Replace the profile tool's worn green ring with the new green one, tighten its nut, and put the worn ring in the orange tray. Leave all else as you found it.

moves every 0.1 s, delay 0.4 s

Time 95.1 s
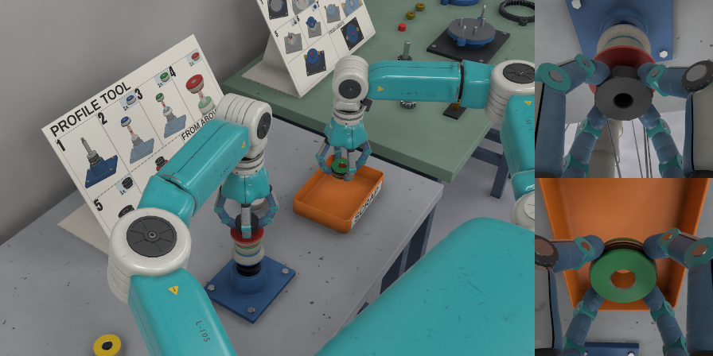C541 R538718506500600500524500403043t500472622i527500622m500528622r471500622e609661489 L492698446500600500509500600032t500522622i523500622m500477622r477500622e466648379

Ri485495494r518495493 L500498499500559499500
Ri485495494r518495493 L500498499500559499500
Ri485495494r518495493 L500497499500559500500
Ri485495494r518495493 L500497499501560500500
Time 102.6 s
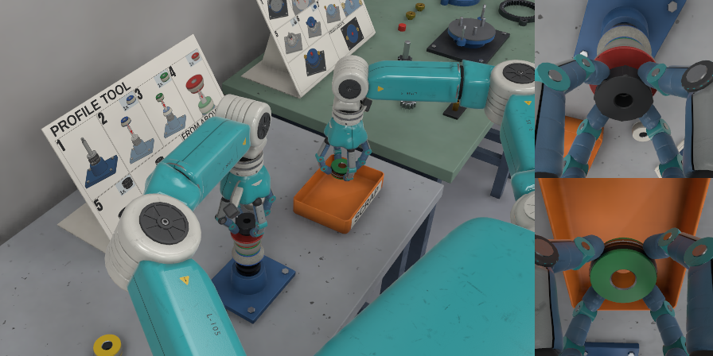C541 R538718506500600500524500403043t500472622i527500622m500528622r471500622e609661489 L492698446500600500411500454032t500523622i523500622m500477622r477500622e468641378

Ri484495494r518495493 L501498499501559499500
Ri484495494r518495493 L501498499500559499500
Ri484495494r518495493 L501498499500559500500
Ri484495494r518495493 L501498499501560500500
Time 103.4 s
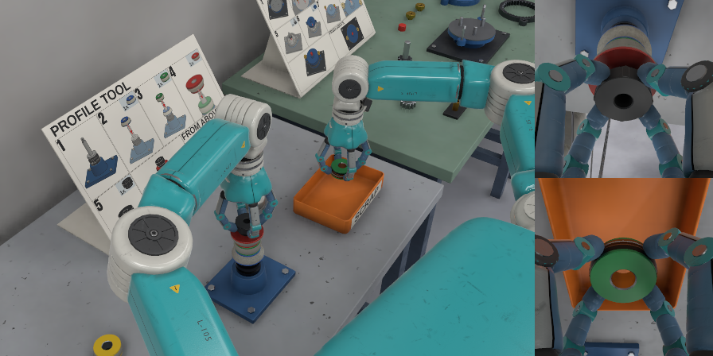C541 R538718506500600500524500403043t500472622i527500622m500528622r471500622e609661489 L492698446500600500475500597032t500522622i523500622m500477622r477500622e466647379

Ri484495494r518495493 L501497498500560499500
Ri484495494r518495493 L501498499500560500500
Ri484495494r518495493 L501497499501559500500
Ri484495494r518495493 L501497498501559499500
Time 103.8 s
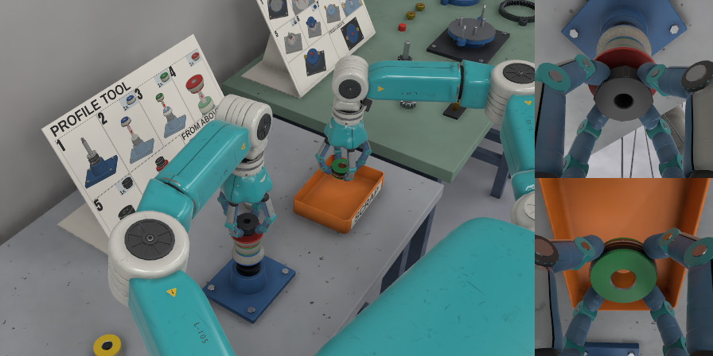C541 R538718505500600500524500403043t500472622i527500622m500528622r471500622e609661489 L492699446500600500560500580032t500522622i523500622m500477622r477500622e466649379

Ri484495494r518495493 L501498499500559499500
Ri484495494r518495493 L501497499500559500500
Ri484495494r518495493 L501497499500560500500
Ri484495494r518495493 L501498499500560500500
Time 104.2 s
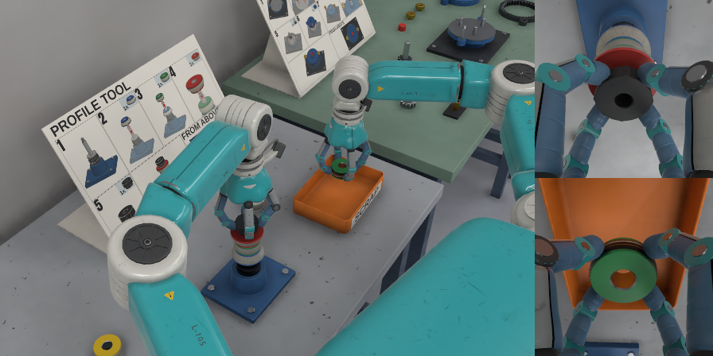C541 R538718505500600500524500403043t500472622i527500622m500528622r471500622e609661489 L492699446500600500600500502032t500522622i523500622m500477622r477500622e465651379

Ri484495494r518495494 L501497499501559500500
Ri484495494r518495494 L501497499500559500500
Ri484495494r518495493 L501497499500555500500
Ri484495494r518495493 L501497499500535500500
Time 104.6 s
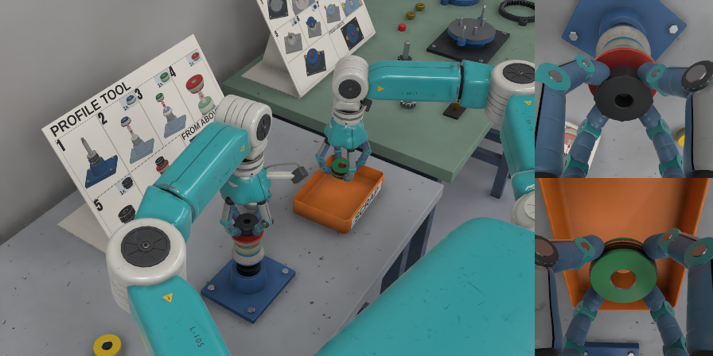C541 R538718506500600500524500403043t500472622i527500622m500528622r471500622e609661489 L492699446500600500564500423032t500522622i523500622m500477622r477500622e465652379

Ri484495494m500485495r518495493
Ri484495494r518495493 L501497499500502500500
Ri484495494r518495493
Ri484495494r518495493 Lt500481490i472499484m500528484r529499484
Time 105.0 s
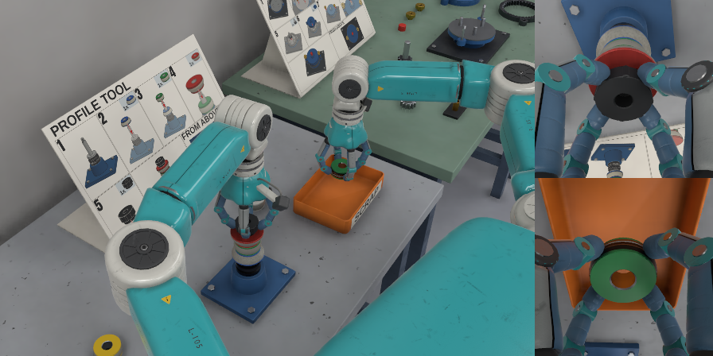C541 R538718506500600500524500403043t500472622i527500622m500528622r471500622e609661489 L492699446500600500488500401032t500522622i523500622m500477622r477500622e465653379

Ri484495494r518495493 Lt500493497i489500496m500511496r511500496
Ri484495494r518495493 Lt500501500i501500500m500499500r499500500
Ri484495494r518495493 L501498499500499500500t500502500i502500500m500498500r498500500
Ri484495494r518495493 L501498499500495500500t500503500i503500500m500497500r497500500
Ri484495494r518495493 L501498499500477500500t500503500i503500500m500497500r497500500
Ri484495494r518495493 L501498499500457500500t500505500i505500500m500496500r495500500
Ri484495494r518495493 L500499499500447500500m500496500
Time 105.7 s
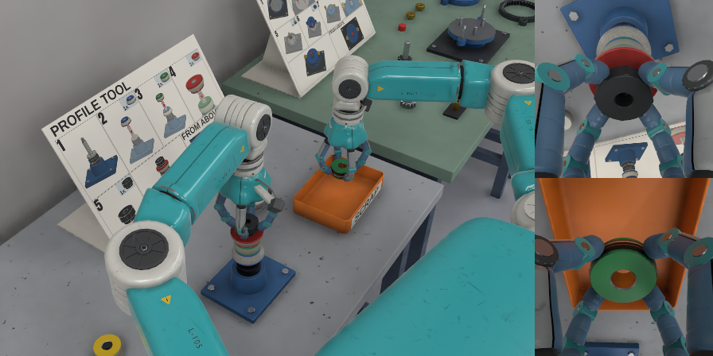C541 R538718505500600500524500403043t500472622i527500622m500529622r471500622e609661489 L492699446500600500483500401035t500524622i524500623m500476623r476500623e465653379

Ri484495494r518495493 L500499499499445500500
Ri484495494r518495493 L501499499499445500500i502500500
Ri484495494r518495493 L501499499500445501500
Ri484495494m500484494r518495493 L500498499500445501500t500501501
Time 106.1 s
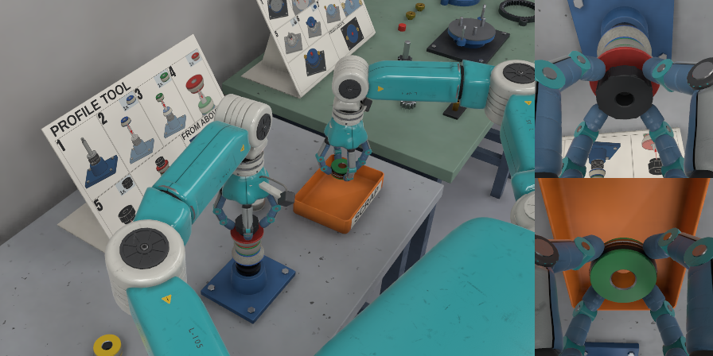C541 R538718505500600500524500403043t500472622i527500622m500529622r471500622e609661489 L492698446500600500517500402043t500528622i528500623m500472623r472500623e465653379

Ri484495494r518495493 L500498499500445500500
Ri484495494r518495493 L501498499500444500500
Ri484495494r518495493 L501499499500444501500
Ri484495494r518495493 L501499499500445501500
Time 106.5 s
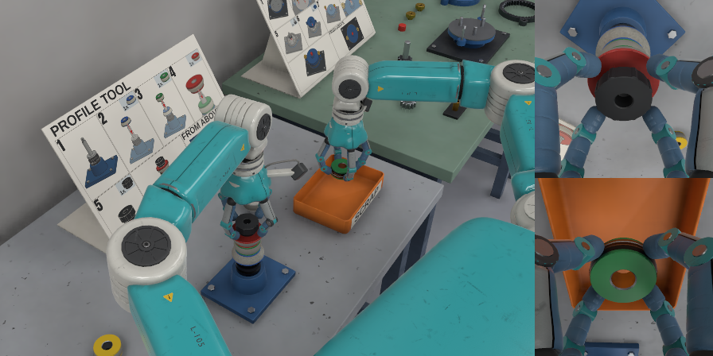C541 R538718506500600500524500403043t500472622i527500622m500529622r471500622e609661489 L492699446500600500585500447048t500531622i531500623m500469623r469500623e465652379

Rt500512495i484495494r518495493 L501498499500445500500
Ri484495494r518495493 L500498499500445500500
Ri484495494r518495493 L500498499500445500500
Ri484495494r518495493 L501498499500445500500
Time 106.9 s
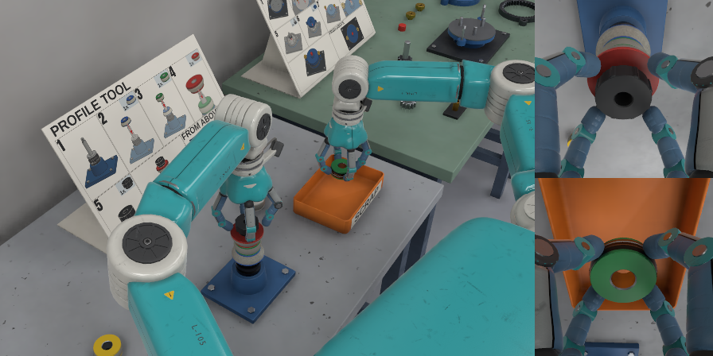C541 R538718505500600500524500403043t500472622i527500622m500528622r471500622e609661489 L492698446500600500596500528049t500532623i531500623m500469623r469500623e465650379

Ri484495494r518495493 L501499499500444501500
Ri484495494r518495493 L501499499500444500500
Ri484495494r518495493 L501498499500445500500
Ri484495494r518495493 L500498499499445500500
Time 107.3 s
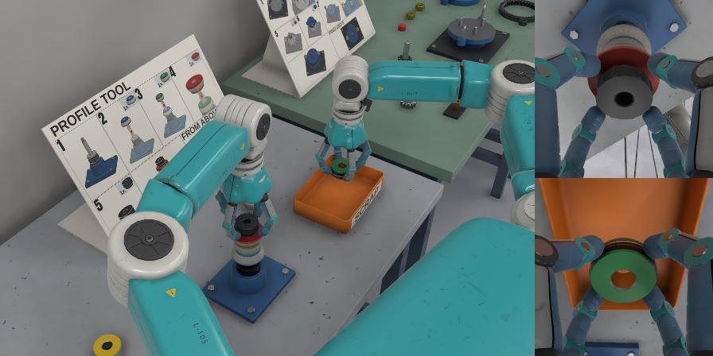C541 R538718505500600500524500403043t500472622i527500622m500529622r471500622e609661489 L492698446500600500544500590049t500532623i531500623m500469623r469500623e465649379

Ri484495494r518495493 L501499499499449500500
Ri484495494r518495493 L501499499500468501500
Ri484495494r518495493
Ri484495494r518495493 L500498499500498500500
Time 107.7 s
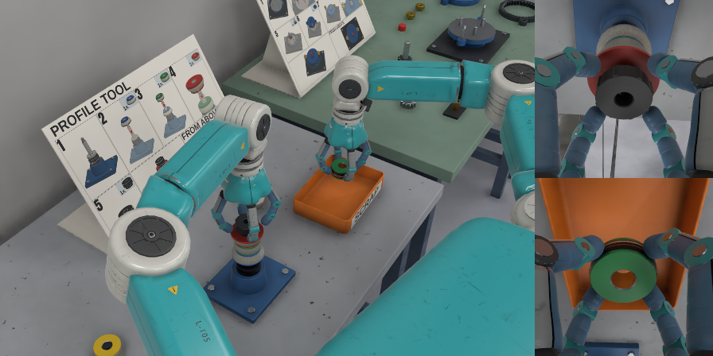C541 R538718505500600500524500403043t500472622i527500622m500529622r471500622e609661489 L492698446500600500463500593049t500532623i531500623m500469623r469500623e466647378

Ri484495494r518495493
Ri484495494r518495493 Lt500495500i496500500m500503500r504500500
Ri484495494r518495493 Lt500488500i489500500m500511500r511500500
Ri484495494r518495493 L501498499500501500500t500493498i491500498m500509498r510500498
